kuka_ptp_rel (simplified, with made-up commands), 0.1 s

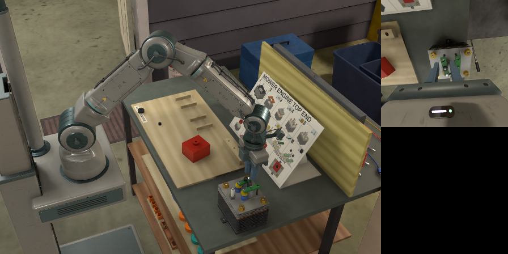R joints 11 41 -23 91 19 52 -42, 559 -256 884, 0 0 -100, 2 -100 0, 27. Torso joints 478. Base. Camera -26 -1170 1926, 29 73 -62, 93 -38 0

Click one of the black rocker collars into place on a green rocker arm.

PTP_REL {A1 0.11, A2 0.38, A3 0.17, A4 0.10, A5 0.14, A6 -0.47, A7 -0.09}
